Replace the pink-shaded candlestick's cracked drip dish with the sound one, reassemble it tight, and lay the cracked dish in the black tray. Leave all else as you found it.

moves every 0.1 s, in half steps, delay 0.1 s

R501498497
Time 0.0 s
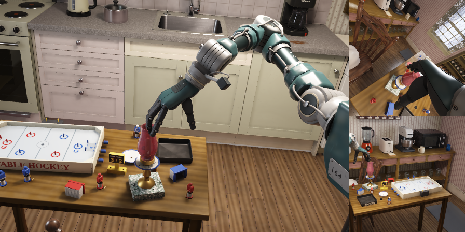C530 R507632459500600499406499465096t515488623i521606624m504606625r487607622l472604602e578586536

R501494497
R502482499e501486502
R504466498e501470502
R503452496e501456502
R503444496e502452499
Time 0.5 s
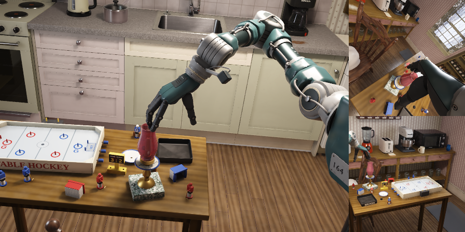C530 R508626459500600499406500465096t515488623i521606624m504606625r487607622l472604602e578580536

R501444497e502454499
R501452497e501460502
R501458497e501462502
R502460499e501464502
R502458499e501462502
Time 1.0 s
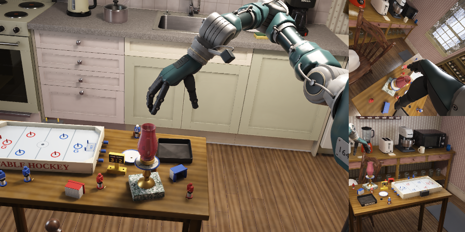C530 R507614459500600499406500465096t515488623i521606624m504606625r487607622l472604602e578570536

R503462496e499462503
R503474496e499472503
hold
hold
hold
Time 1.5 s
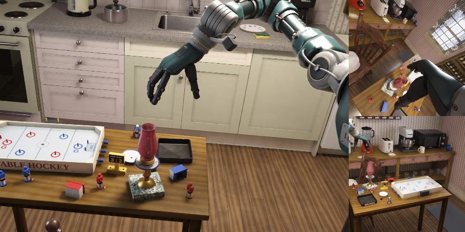C530 R507608459500600499406500465096t515488623i521606624m504606625r487607622l472604602e578562536

hold
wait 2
Ri501500500r500495501
Rm501500500r500472499l501485506
Ri502500500m502500500r501440477l505454502
Rr502441452l507437478
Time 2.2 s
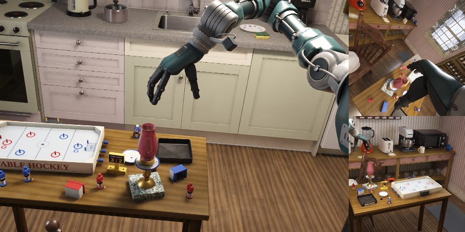C530 R507608459500600499406500465096t515488623i522605624m504606625r487598623l472602604e578562536

Rr505465447l506452454
Rr502491467
hold
Rr500501497l500501493
R501504497t500504501i501493501m500496500r500500498l500501496
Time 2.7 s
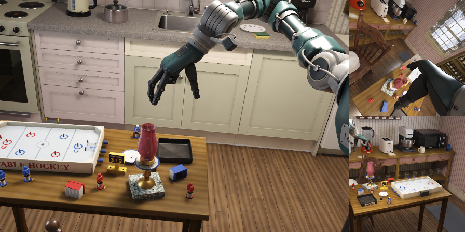C530 R507608459500600499406500465096t515488623i523606624m506606625r490540568l479538564e578562536

R501518497t500510501i501487501m500490500
R503530496t500511501i500486501m500488500
R503534496t500512500i500488500m500488500
R503528496t500512500i500489500m500488500
Rt500512500i500496500m500488500
